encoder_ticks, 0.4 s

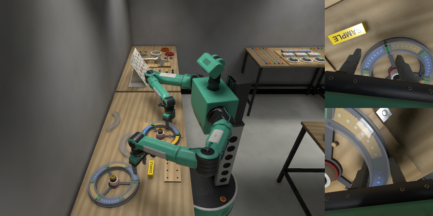R joints 86 36 -97 142 -100 87 147, 322 -110 41, 0 0 -100, -66 -75 0, 41. L joints 115 56 -117 103 -78 81 1, 577 338 128, 0 0 -100, 66 75 0, 73. Torso joints 589. Base. Camera 577 1145 1104, -13 -80 -58, -99 17 -1
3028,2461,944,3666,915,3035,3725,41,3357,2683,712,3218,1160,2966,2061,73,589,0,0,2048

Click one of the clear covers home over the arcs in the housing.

3025,2460,929,3664,898,3025,3726,32,3345,2684,726,3215,1155,2972,2061,73,590,0,0,2048
